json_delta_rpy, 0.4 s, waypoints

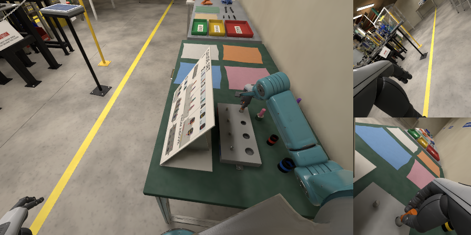R 485 -474 923, 5 -3 -100, 83 -55 6, 5, tips 15 38 124, 21 57 125, 3 58 125. L 332 333 852, 20 2 -98, -97 -10 -20, 96, tips 15 12 123, 21 -106 124, 4 -106 125. Base. Head -20 49. Camera 131 -27 1390, 62 -23 -75, -35 -94 0

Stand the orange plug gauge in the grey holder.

{"right": {"position": {"x": 0.2, "y": -0.1, "z": -7.1}, "grip": 0.00, "thumb": {"thumb_x": 0.6, "thumb_y": 17.0, "thumb_z": -6.8}, "index": {"index_x": -0.7, "index_y": -11.1, "index_z": -4.2}, "middle": {"middle_x": 1.2, "middle_y": -7.1, "middle_z": -3.1}}, "head": {"pan": -0.2, "tilt": 0.0}}
